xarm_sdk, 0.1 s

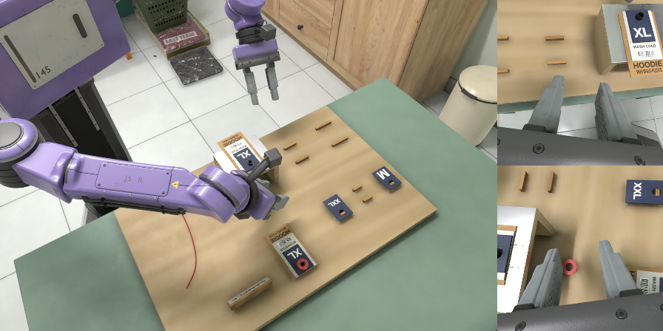R 666 61 919, 5 64 -77, 100 -8 0, 43. L 515 234 974, 53 -37 -77, -57 -82 0, 37. Camera 906 -266 1568, -40 44 -80, 78 63 -5
right.set_servo_cartesian([666.4, 60.5, 919.0, -179.7, -39.8, 85.0])
right.set_gripper_position(390)
left.set_servo_cartesian([515.1, 233.9, 974.2, 180.0, -39.9, -35.0])
left.set_gripper_position(335)

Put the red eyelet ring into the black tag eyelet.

right.set_servo_cartesian([664.8, 61.1, 916.9, -179.7, -39.7, 85.0])
left.set_servo_cartesian([515.0, 233.8, 974.3, 180.0, -39.9, -35.0])
